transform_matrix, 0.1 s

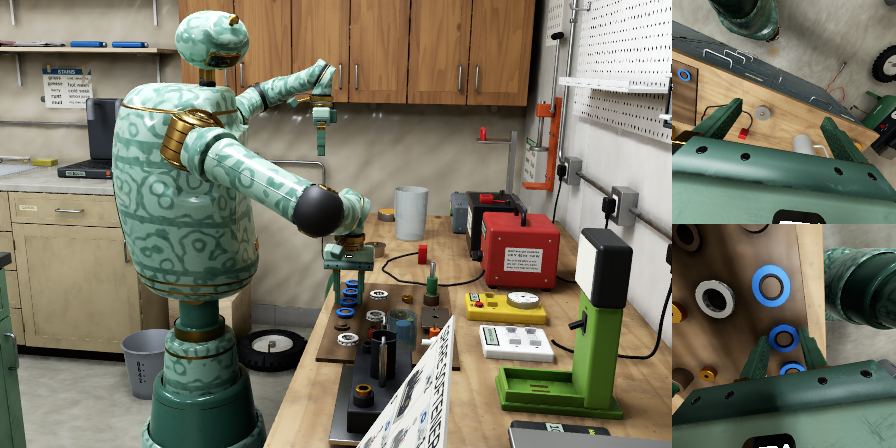R 367 -132 29, 0 0 -100, -99 14 0, 40. L 309 341 310, 0 0 -100, 0 100 0, 110. Base. Camera 276 -1489 542, 4 97 -24, 100 -4 1
right matrix: -0.143 -0.990 0.000 0.367 -0.990 0.143 0.004 -0.132 -0.004 0.000 -1.000 0.029; gripper: 0.040
left matrix: -1.000 -0.001 -0.001 0.309 -0.001 1.000 0.000 0.341 0.001 0.000 -1.000 0.310; gripper: 0.110
base: 0.000 0.000 0.000

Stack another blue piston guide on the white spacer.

right matrix: -0.142 -0.990 0.002 0.367 -0.990 0.142 0.004 -0.132 -0.004 -0.001 -1.000 0.031; gripper: 0.032
